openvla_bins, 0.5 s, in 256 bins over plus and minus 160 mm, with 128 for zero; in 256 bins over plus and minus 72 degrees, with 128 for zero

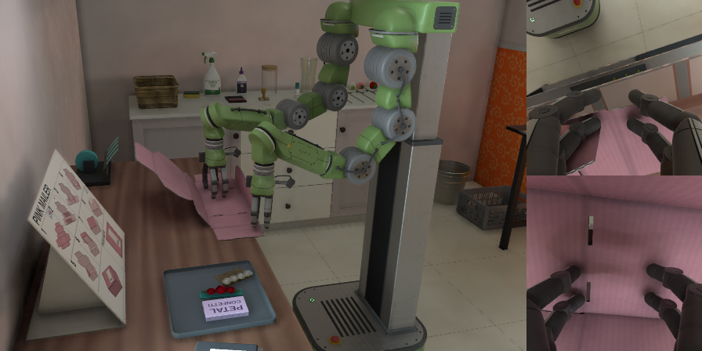R -164 47 1697, -3 94 35, 38 33 -86, 72, tips 19 -44 146, 18 44 147, -18 44 146, -18 -44 146. L -5 131 1481, -4 93 36, -8 36 -93, 29, tips 19 23 147, 18 -22 147, -18 -23 146, -18 23 147. Base. Camera 1475, 2 -93 -36

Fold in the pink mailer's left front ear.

128 128 128 128 128 128 165 128 128 128 128 128 128 128 128 128 128 128 128 83 125 132 128 125 126 60 128 128 128 128 128 128 128 128 128 128 128 128 128 128 128
